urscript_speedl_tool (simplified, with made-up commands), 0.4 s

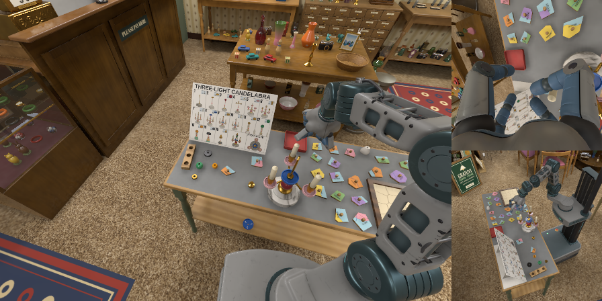R 333 523 524, 15 90 40, -90 30 -32, 47, tips 0 -45 158, 21 0 125, 0 21 124, -46 0 158. Base. Head 8 50. Camera 789, 0 77 64, 100 0 0

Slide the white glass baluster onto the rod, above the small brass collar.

speedl(in_tool([-0.061, -0.190, 0.115, 0.03, 0.05, 0.13]), a=5)
rq_move(181)
set_thumb([0.000, 0.000, 0.000])
set_index([0.000, 0.000, 0.000])
set_middle([0.000, 0.000, 0.000])
set_ring([0.000, 0.000, 0.000])
set_base([0.000, 0.000, 0.000])
set_head([0.00, 0.00])
